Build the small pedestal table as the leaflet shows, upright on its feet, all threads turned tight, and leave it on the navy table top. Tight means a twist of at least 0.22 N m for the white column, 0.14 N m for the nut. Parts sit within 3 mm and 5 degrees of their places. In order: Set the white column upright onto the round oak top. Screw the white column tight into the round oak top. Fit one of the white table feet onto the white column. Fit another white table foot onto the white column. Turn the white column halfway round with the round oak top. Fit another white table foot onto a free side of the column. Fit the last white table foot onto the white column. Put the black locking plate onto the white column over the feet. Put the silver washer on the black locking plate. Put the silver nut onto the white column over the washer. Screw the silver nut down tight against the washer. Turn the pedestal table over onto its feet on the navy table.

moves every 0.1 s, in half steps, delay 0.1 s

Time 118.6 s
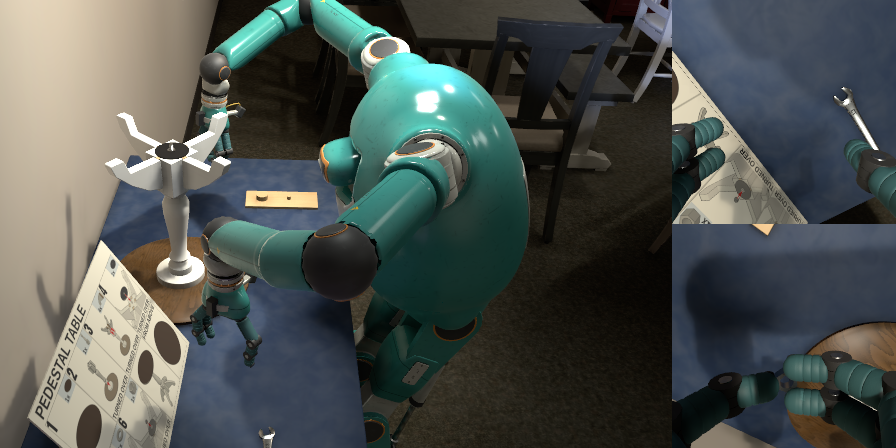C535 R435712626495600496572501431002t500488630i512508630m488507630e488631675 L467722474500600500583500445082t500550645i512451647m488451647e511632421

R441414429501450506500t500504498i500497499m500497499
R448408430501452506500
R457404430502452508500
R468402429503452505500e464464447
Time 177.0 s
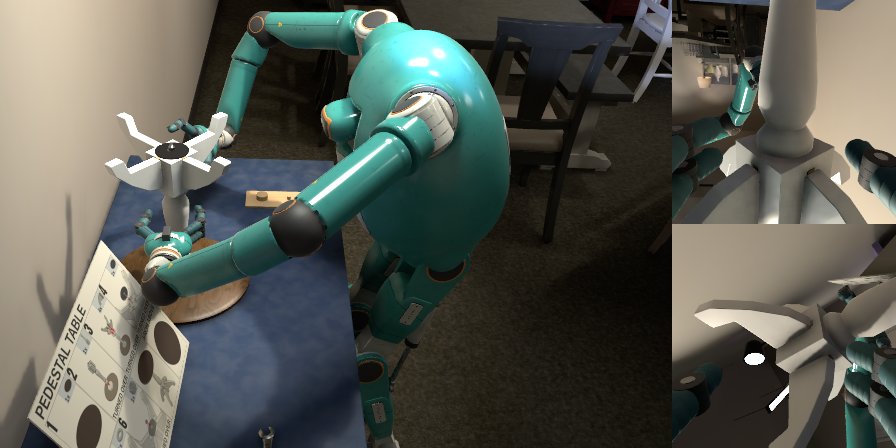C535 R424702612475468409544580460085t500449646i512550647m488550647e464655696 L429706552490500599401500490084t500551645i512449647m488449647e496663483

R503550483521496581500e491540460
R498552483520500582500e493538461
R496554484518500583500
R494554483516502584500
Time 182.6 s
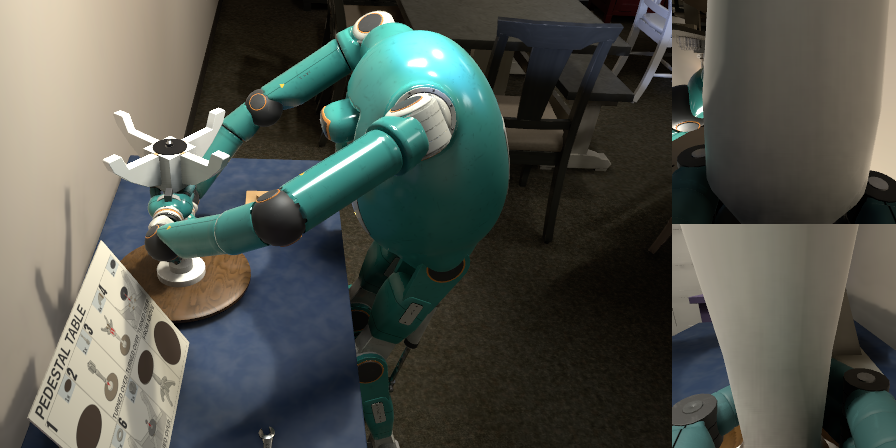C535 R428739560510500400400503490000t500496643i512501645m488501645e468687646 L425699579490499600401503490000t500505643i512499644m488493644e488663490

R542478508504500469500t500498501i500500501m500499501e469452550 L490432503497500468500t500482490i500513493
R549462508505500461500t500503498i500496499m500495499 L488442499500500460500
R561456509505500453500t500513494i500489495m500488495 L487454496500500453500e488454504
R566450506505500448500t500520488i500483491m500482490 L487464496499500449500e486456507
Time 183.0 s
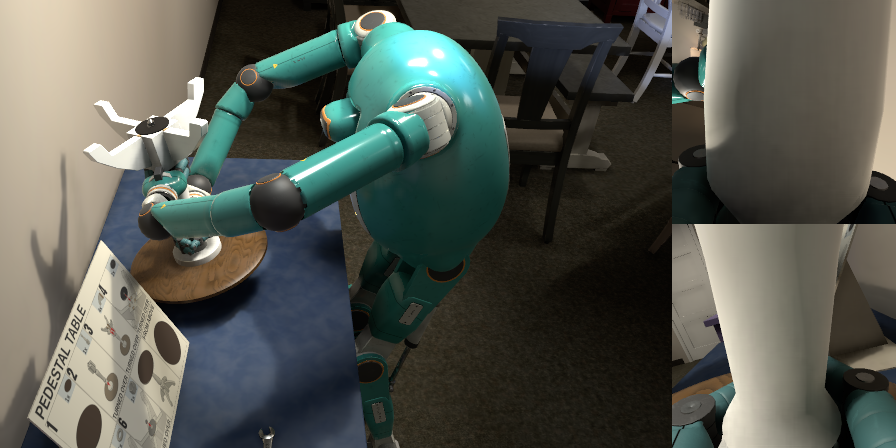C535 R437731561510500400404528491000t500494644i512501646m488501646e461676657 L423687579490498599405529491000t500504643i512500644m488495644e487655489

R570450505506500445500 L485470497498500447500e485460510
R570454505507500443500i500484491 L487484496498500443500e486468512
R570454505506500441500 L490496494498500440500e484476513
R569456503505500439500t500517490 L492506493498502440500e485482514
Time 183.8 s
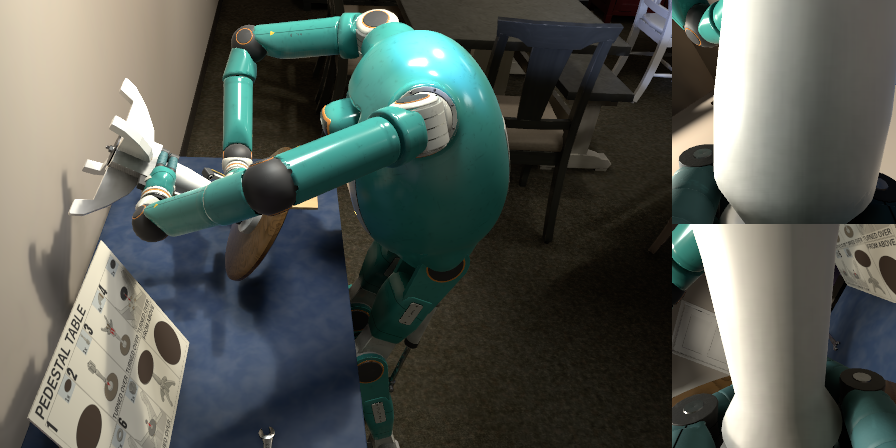C535 R462709562510501400459591497000t500497643i512499645m488500645e457657673 L420689577489498599460592498000t500504643i512500644m488497643e484649492

R541440497506502436500m500483491 L506526490498504440500e487496514
R533438494506502436500 L509528491498504440500m500510495e485498514
R526434493506502438500 L512530492498504440500i500513493e489500510
R516430492506502438500 L516528492501504441500e491500509
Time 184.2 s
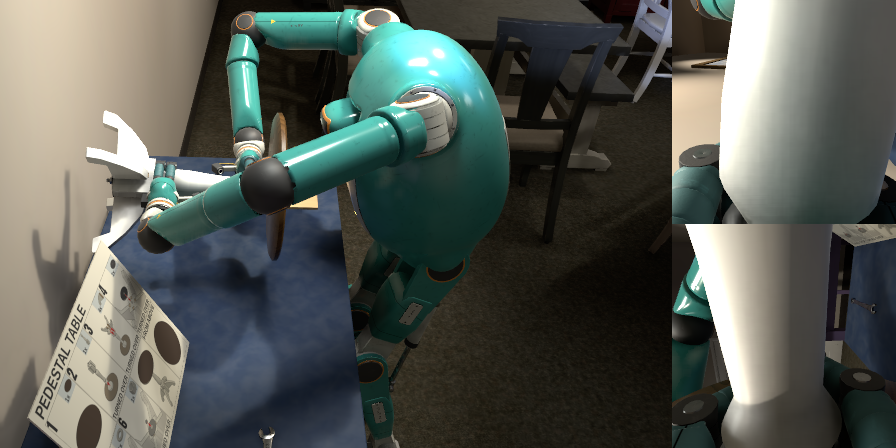C535 R468696561510500400503600501000t500497643i512499645m488500645e456649676 L423695576489498599504600502000t500504643i512500644m488498643e483650494

R509428491506502436500 L518528491501504441500e491498509
R498428492506502438500 L520524492501504441500e493496508
R489428492506502438500 L524524494501504441500e494496505
R479432490506502438500 L529524494501504441500e495498503
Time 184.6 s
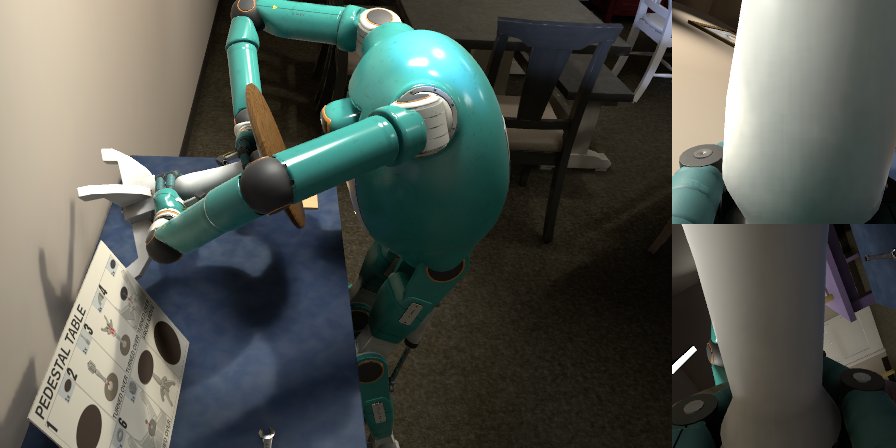C535 R468683560510500401546589505000t500497643i512499645m488500645e456640678 L427700575489498599547588507000t500504643i512500644m488498643e483650494

R470442490506502438500 L531528495500504439500e493500504
R461448489507504440500 L529524496501502441500e495500503
R459458490508502442500 L530524498502502443500e494504505
R458472492507500444500 L528534497504502446500e495508507
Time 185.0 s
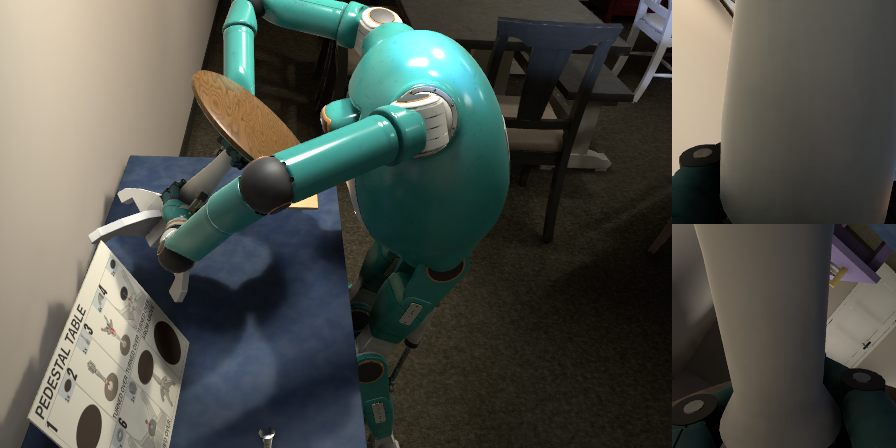C535 R461672558510499400580560508000t500497643i512499645m488500645e457631677 L432706575489500599580559509000t500504643i512500644m488498643e483650494

R453488495507502447500 L528538497505502448500e496512509
R453504495507502452500 L525534496501502450500
R453508495505500457500 L522530495500500455500
R459520499506500463500 L521538496500500462500
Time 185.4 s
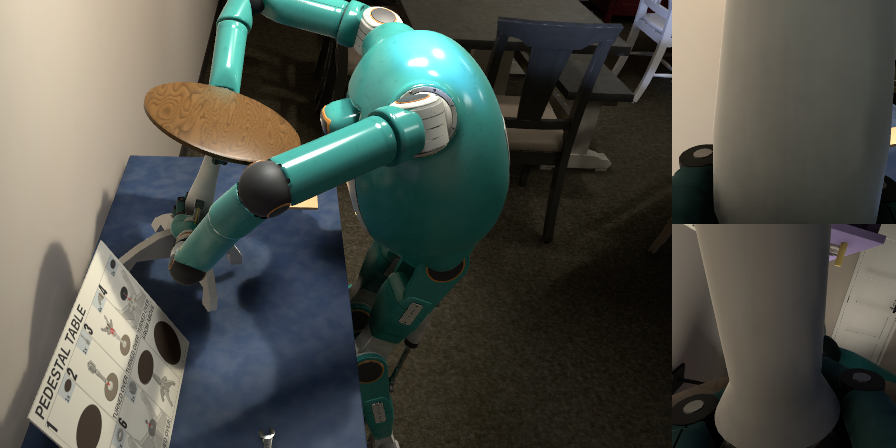C535 R451671556509499400596525509000t500497643i512499645m488500645e456627674 L437712575490499599596525510000t500504643i512500644m488498643e482652495

R464528500505500470500 L520540499501502468500
R471528501504498478500 L512538496499500476500e505534502
R478530500503500483500 L512536496498500483500e506536499
R487528500503500492500 L508532494497500490500
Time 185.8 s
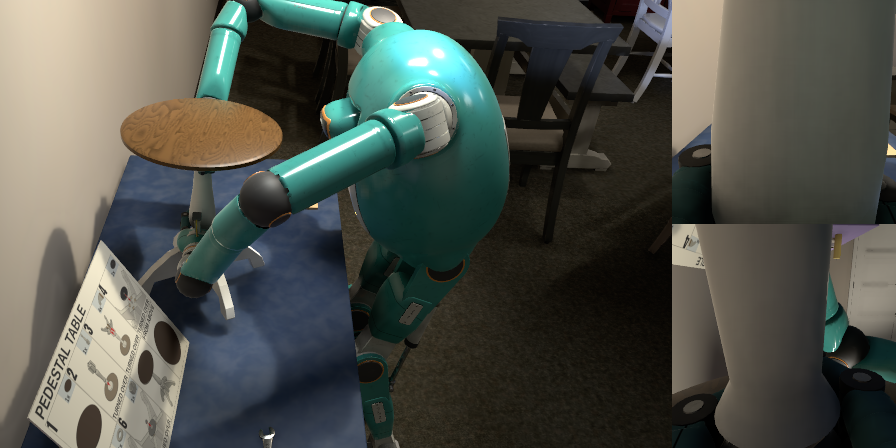C535 R444678555509499400600503509000t500497643i512499645m488500645e455630669 L440720575490498600599503510000t500504643i512500644m488498643e482658497

R495526503 L507528496
R497520504t500518489 L503520496
R500522504 L503516496
R500520504 L504510495
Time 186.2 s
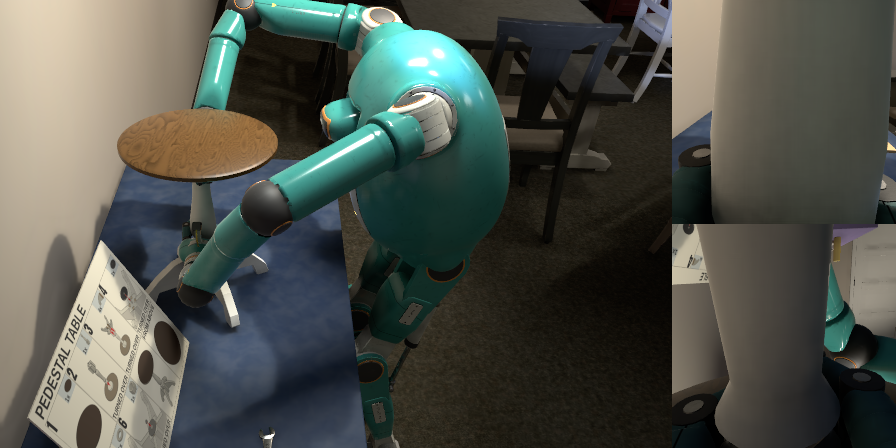C535 R443684555509499400600500509000t500497643i512499645m488500645e455634667 L440726575491499600600500509000t500504643i512500644m488498643e483664498

R498520505 L504506495
R496520506503500501500 L504506498
Li500514492
hold
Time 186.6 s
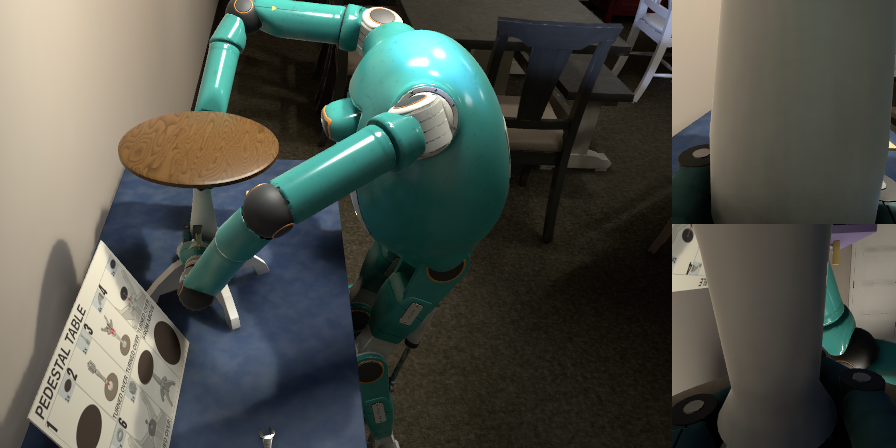C535 R444686554510500400600500510000t500497643i512499645m488500645e454636666 L441727575490498600600500510000t500503643i512499644m488498643e483665499

hold
R496510509t500512494i500490495m500489495
Rt500503499i500498499m500497499
Rt500499500i500501500m500501500
Rt500498499i500502499m500502499
Rt500497499i500503499m500503499 L502500499
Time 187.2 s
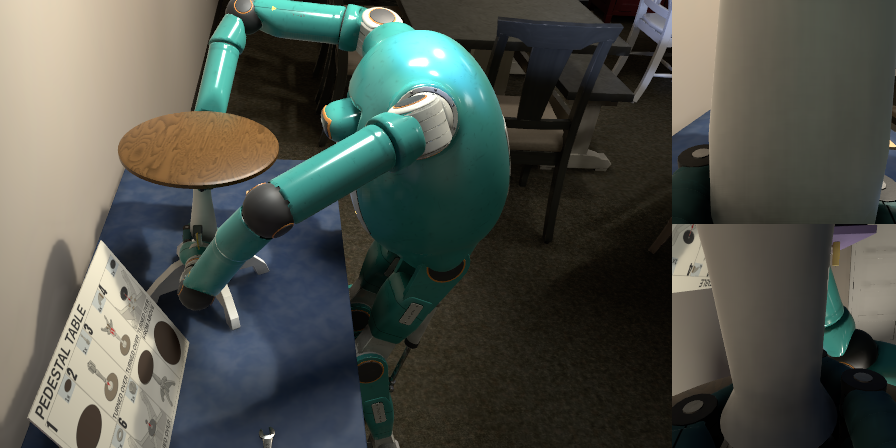C535 R444686555510500400600500510000t500495644i512501646m488502646e454636666 L441727575490499600600500510000t500503643i512500644m488498643e483665499

Rt500495500i500506500m500506500
Rt500486501i500516501m500518501
Rt500479501i500518501m500525500 Lt500484490
Rt500464499i500529501m500527499 Li500513493
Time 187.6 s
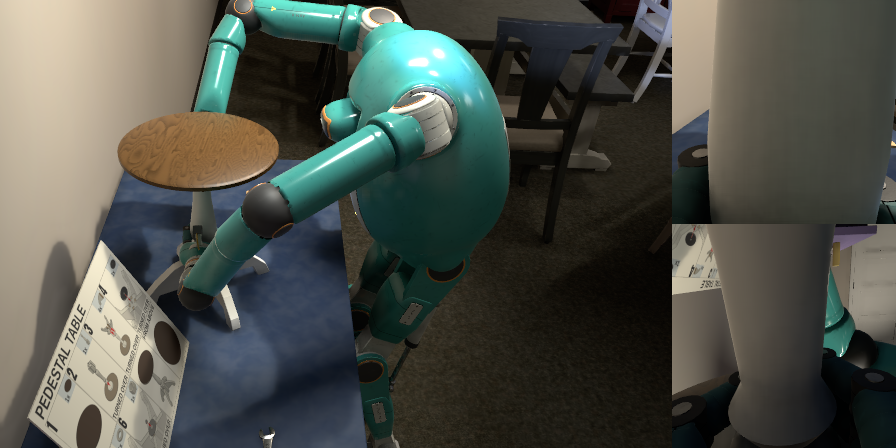C535 R443687555510500400600500510004t500488644i512508645m488510646e454636666 L441728574491499600600500509000t500503643i512500644m488498643e483665499

Rt500474502i500531501m500524501 L501504502t500488493i500510495m500507497
Rt500472501i500527502m500527501 Lt500496497i500503498m500502499
Rt500475500i500528500m500527500 Lt500503500i500498500m500498500
Rt500473499i500529499m500529499 Lt500504500i500496500m500497500
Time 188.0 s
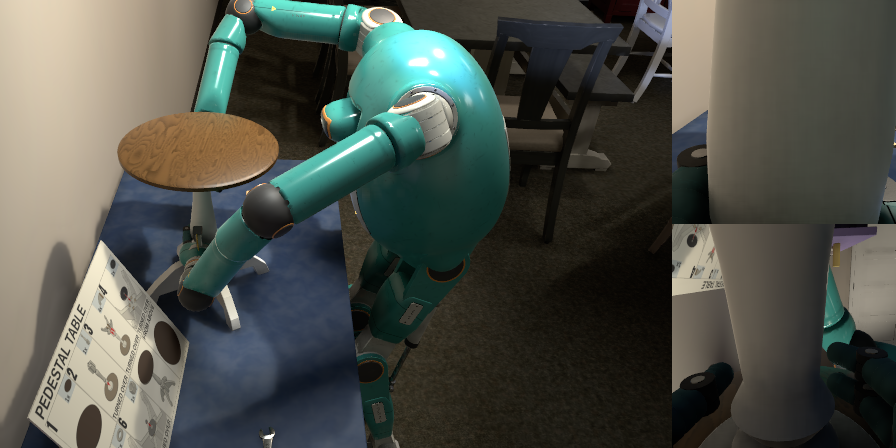C535 R443687555510500400600500510071t500453646i512541647m488541647e454636666 L441728574491499600600500509000t500504643i512499644m488498643e483666499

Rt500481500i500524499m500522500 Lt500505500i500496500m500496500
Rt500492500m500513500 Lt500505500i500495500m500495500
Rt500497500i500507499m500506500 Lt500513502i500490501m500486502
Rt500497500 Lt500521502i500477502m500477503
